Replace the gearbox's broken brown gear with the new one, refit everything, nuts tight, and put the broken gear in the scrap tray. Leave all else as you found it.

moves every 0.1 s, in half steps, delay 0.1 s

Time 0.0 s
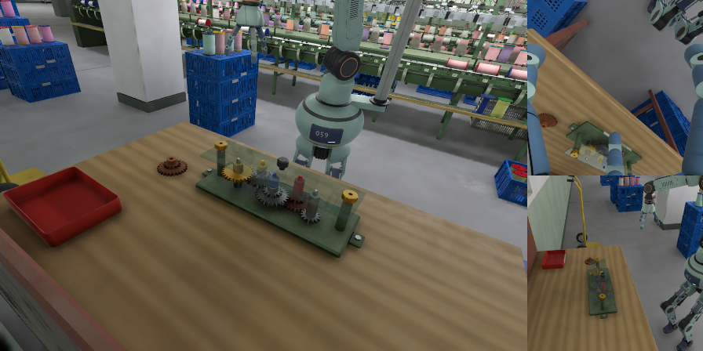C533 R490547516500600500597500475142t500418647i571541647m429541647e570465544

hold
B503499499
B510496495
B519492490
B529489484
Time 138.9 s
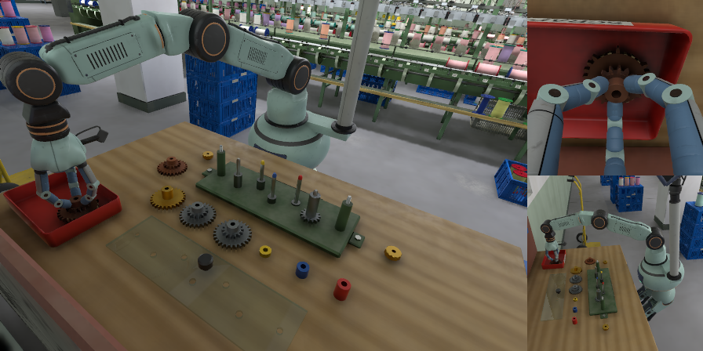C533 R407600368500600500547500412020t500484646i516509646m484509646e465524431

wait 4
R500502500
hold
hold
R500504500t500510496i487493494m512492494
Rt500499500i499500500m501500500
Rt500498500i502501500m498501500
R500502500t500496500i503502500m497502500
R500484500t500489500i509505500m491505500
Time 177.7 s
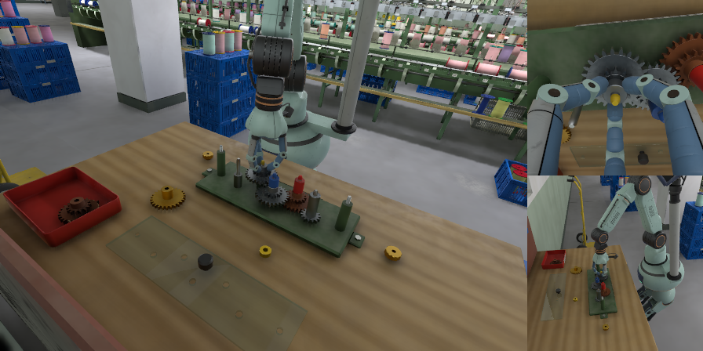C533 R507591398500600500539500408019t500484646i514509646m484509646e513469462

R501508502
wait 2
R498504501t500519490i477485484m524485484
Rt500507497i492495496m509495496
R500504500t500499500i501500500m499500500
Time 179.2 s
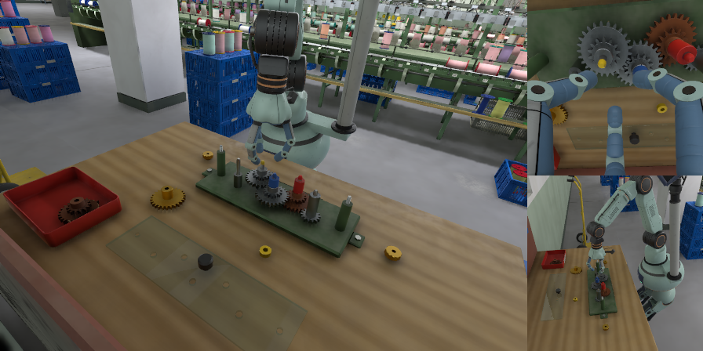C533 R507577387500600500540500409043t500471647i526515646m474515646e513470458

R508530406
R508538408499496498500
R507544411499494498500
R504550414
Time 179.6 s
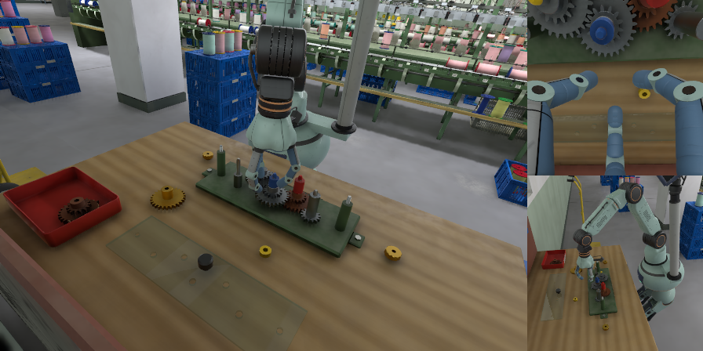C533 R509584367500600501544501410043t500471647i526515646m474515646e513481440

R505552424498496501500
R504552435
R503550449497498500500
R503544463
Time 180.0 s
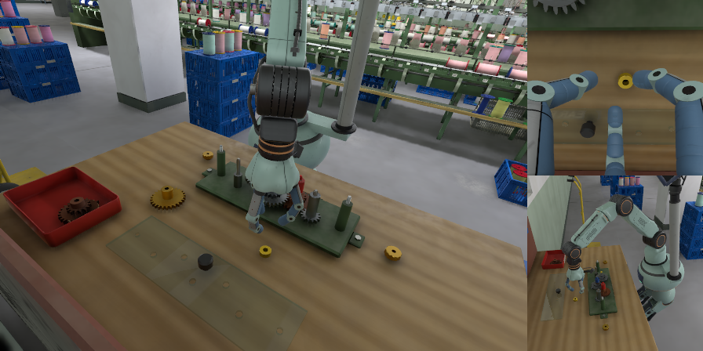C533 R510595351500600501546501411043t500471647i526515646m474515646e513494426

R501532480
R501522492
R500512497
hold
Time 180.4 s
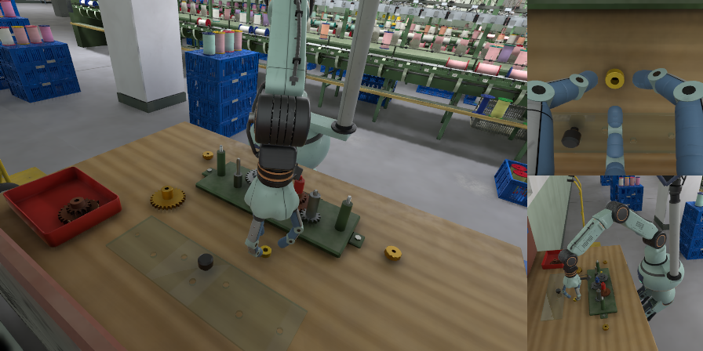C533 R510602347500600500546500411043t500471647i526515646m474515646e513498423

hold
hold
R498508501t500505500i496498500m504498500
R498516501
R500520500t500505500m504498500
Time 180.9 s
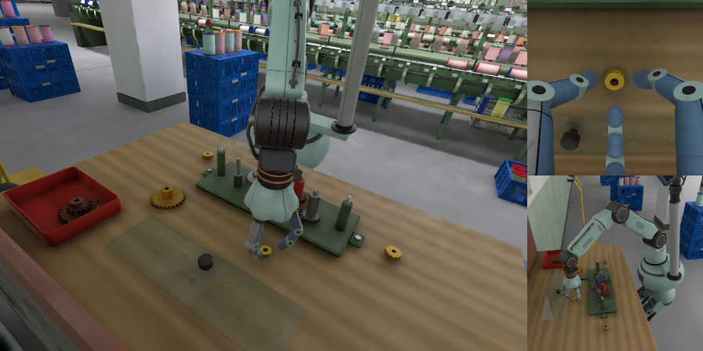C533 R510603347500600500546500411039t500473647i524514646m476514646e513498423

R500522500t500505500i496498500m504498500
R501518502t500505500i496498500m504498500
R501510502t500505500i496498500m504498500
R500504500t500505500i496498500m504497500
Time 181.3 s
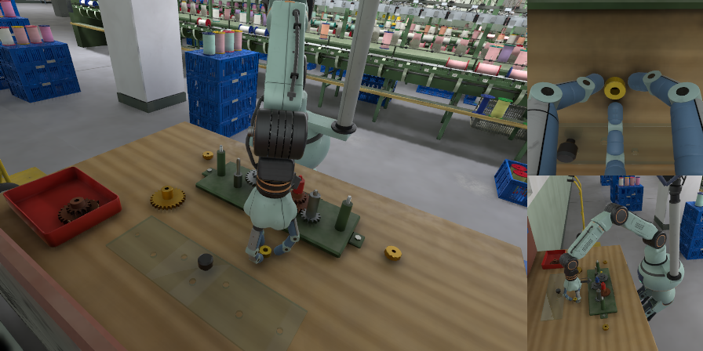C533 R510607347500600500546500411028t500480647i520511646m480512646e513500421

Rt500505500i496498500m504497500
Rt500505500i496498500m504497500
Rt500503500i496497500m501499500
Rt500504498i495497497m505497497
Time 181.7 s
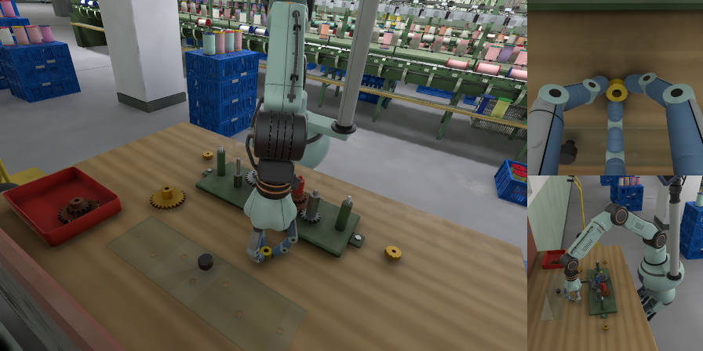C533 R510607347500600500546500411021t500484647i517510647m483510647e513500421

Rt500509495i489493493m512493493
Rt500513493i484491490m517490490
Rm516491492
R500498500i486491492
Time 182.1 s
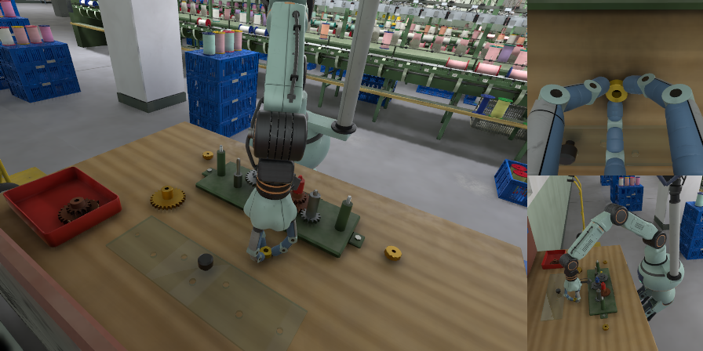C533 R510607347500600500546500411018t500485646i515509646m484509646e513500421

R500488500
R500472503
R500452518
R497436537
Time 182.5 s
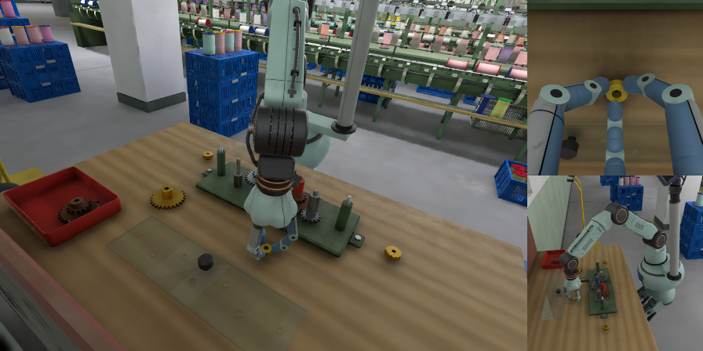C533 R510603348500600500546500411018t500485646i515509646m484509646e513496424

R495428558
R495430576
R493438586
R492444592
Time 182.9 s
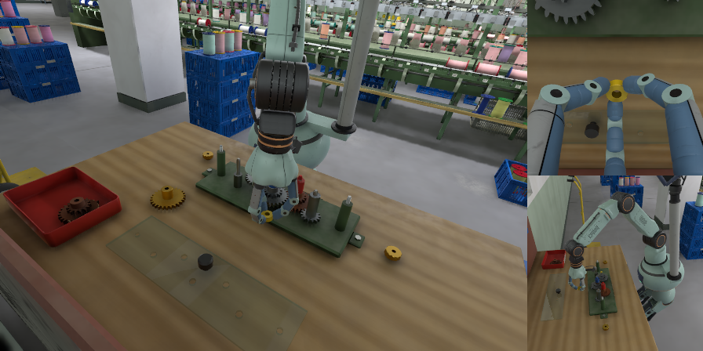C533 R509588361500600499546499411018t500485646i515509646m484509646e513481440

R492452597
R493460599
R493470596
R494480593
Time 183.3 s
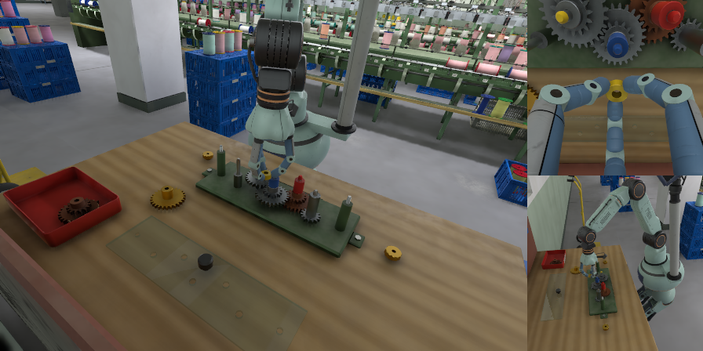C533 R507578383500600499546499411018t500485646i515509646m484509646e513470460

R493500578
R496514559
R499522533
R499520514
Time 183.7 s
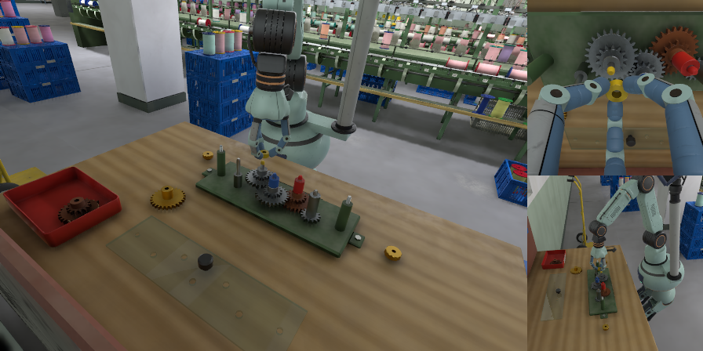C533 R506579398500600499546499411018t500485646i515509646m484509646e514466469

R498514504
hold
hold
hold
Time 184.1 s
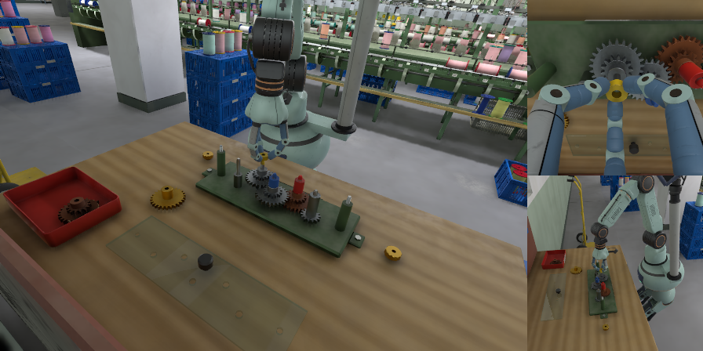C533 R506581399500600500546500411018t500485646i515509646m484509646e514467468

hold
R500504500
R500512500
R500520500
R500524500
R500524500
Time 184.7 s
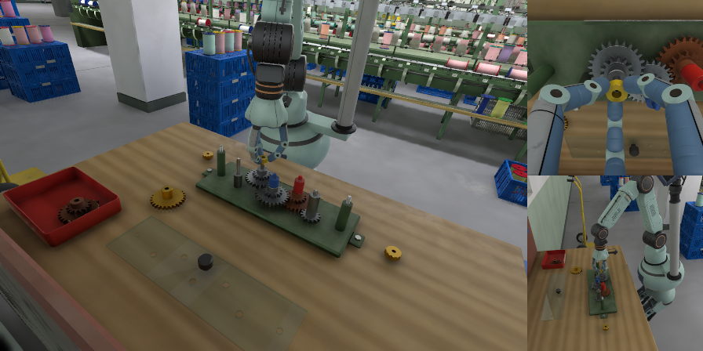C533 R506584399500600500546500411018t500485646i515509646m484509646e513467466

R500522500
R500518500
hold
hold
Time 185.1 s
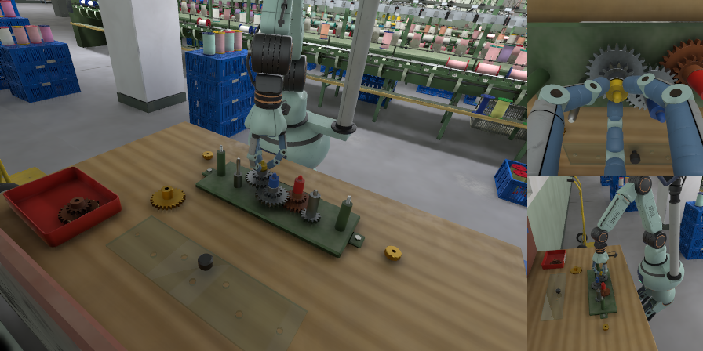C533 R506588399500600500546500411018t500485646i515509646m484509646e513468463

hold
R500502500t500509496i489494495m512493494
R500504500t500503498i496498498m504498498
Rt500499500i501500500m499501500
R500500500t500497500i503501500m497502500
R500484500500498500500t500495500i504502500m496502500
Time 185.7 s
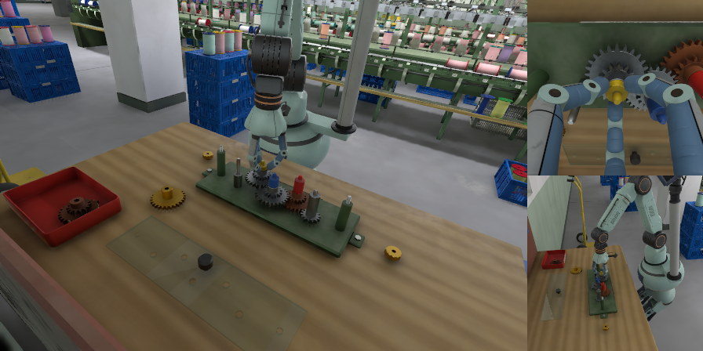C533 R506588399500600500546500411022t500483646i517510646m483510646e513468463

R500464500500496500500t500485500i512507500m489506500
R490452498500492500500t500487500i509505500m492505500
R476450494500484500500
R453466488500476500500m498501500
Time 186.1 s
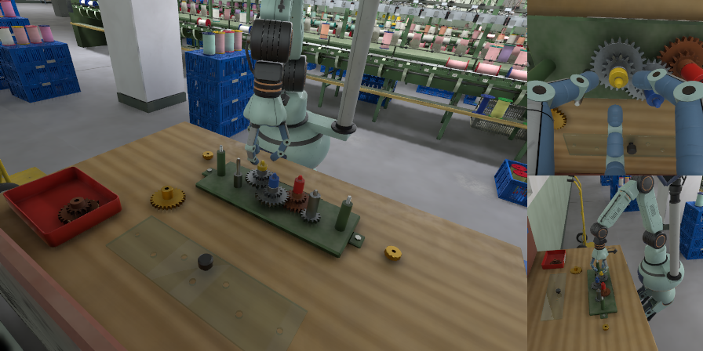C533 R504579398500600500552500415044t500470646i526515646m474515646e513467468

R432482483500470500500i500500501
R426496482501466502500
R430504484501466502500
R436508484500466500500
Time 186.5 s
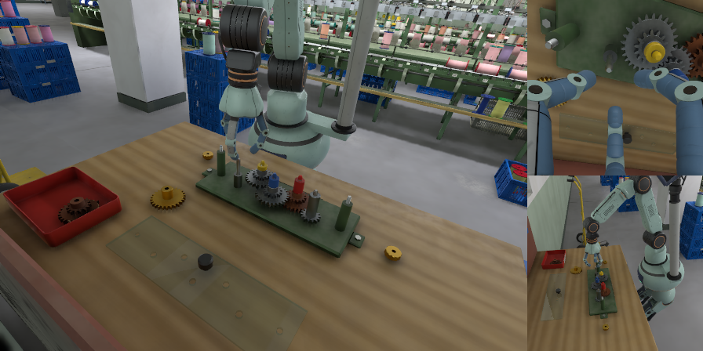C533 R489577395500600500571500430045t500469646i527515647m474515646e510468465

R436510484500466500500
R439512484498466501500
R442514485498466501500
R440516486501464502500
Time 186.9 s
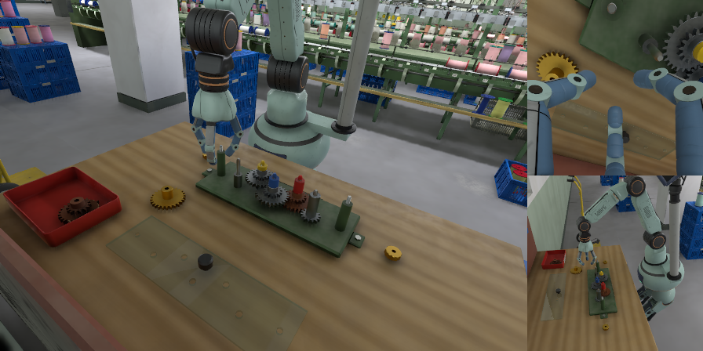C533 R475580391501600500587499451045t500469646i526515647m474515646e505472459

R440520486501464502500
R439524484498466501500
R437528483498466501500
R436534484498468501500
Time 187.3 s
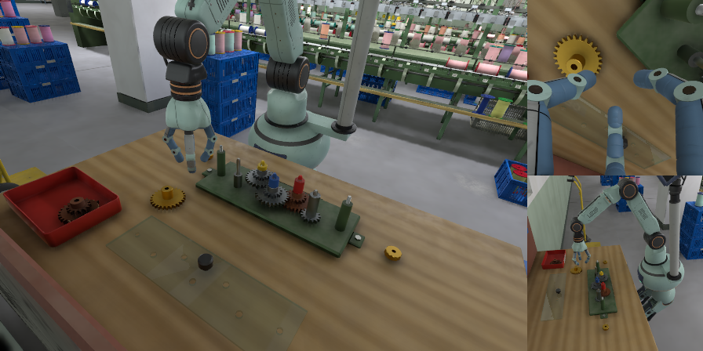C533 R462585388500600500597500476045t500469646i526515647m474515646e498477452

R437540486500470500500
R451542490500476500500
R467540492500482503500
R482532495500490503500
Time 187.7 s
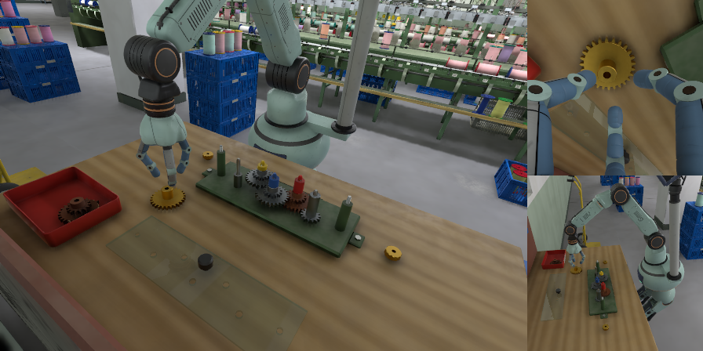C533 R451594385500600500600500494045t500469646i526515647m474515646e491484446

R492522497498496501500
R497512500
R500504500500500500500
R500500500
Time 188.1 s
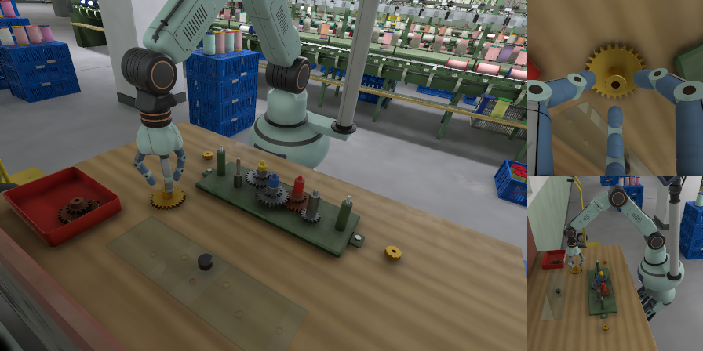C533 R450597385500600500600500496045t500469646i526515647m474515646e490485444

hold
Rt500504501i495497500m503498501
R502508499
R502516499t500504500i495497500m504498500
R502520499t500506500i495497500m505497500
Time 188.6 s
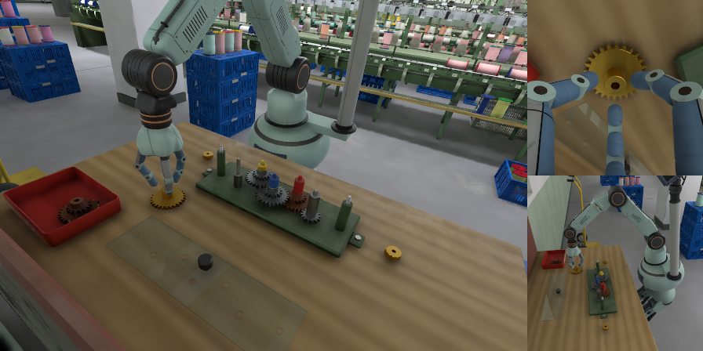C533 R450599385500600500600500496037t500473647i522513647m476514647e489486444

R500520500t500506500i495497500m505497500
R500516500t500505500i495497500m505497500
R500510500t500506500i495497500m505497500
Rt500506500i495497500m505497500
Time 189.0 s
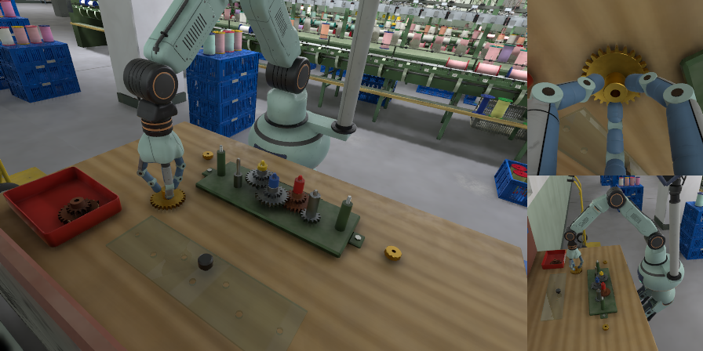C533 R450602385500600500600500496025t500479647i517510647m482510647e488487442

R500502500t500505500i499500500m505497500
Rt500502499i497498499m502499499
Rt500511494i485491491m514492492
Rt500520489i473484482m525486483
Rt500521489i473484482m525485483
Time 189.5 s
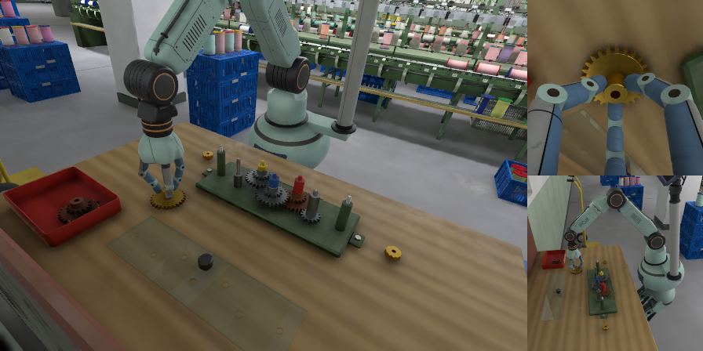C533 R450602385500600500600500496020t500482647i516509647m484509647e488488442

Rt500519490i476486484m523487485
hold
R500498500
R500488500
R503476500
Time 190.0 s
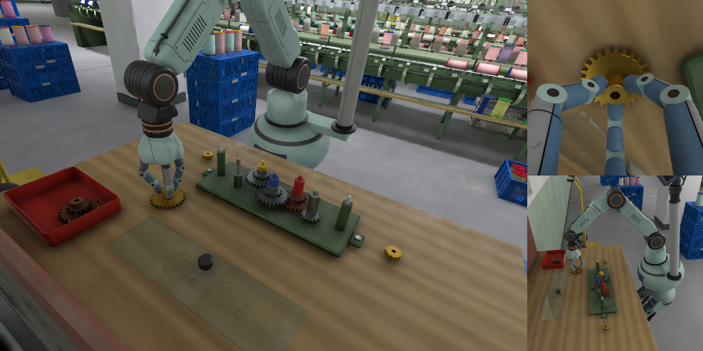C533 R450602385500600500600500496019t500483646i515509647m485509646e489487443

R514456504t500521489i474484482m526485483
R528438510t500523487i471482479m528484480
R547430517500502500500t500526485i468481476m531482477
R562430520500504500500
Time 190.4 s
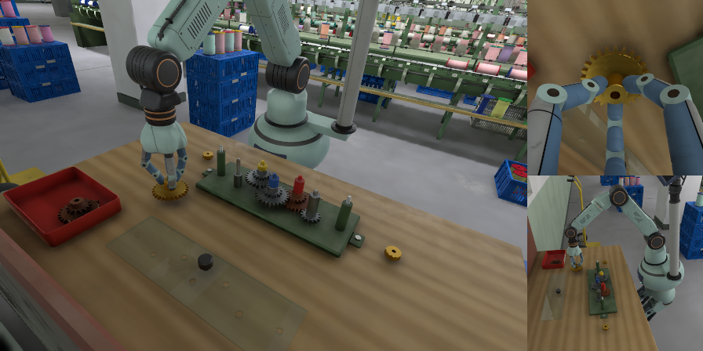C533 R454592386500600500600500496019t500483646i515508647m485509646e494480449

R572434525
R575440525502502499500
R579446527502504499500
R579452527
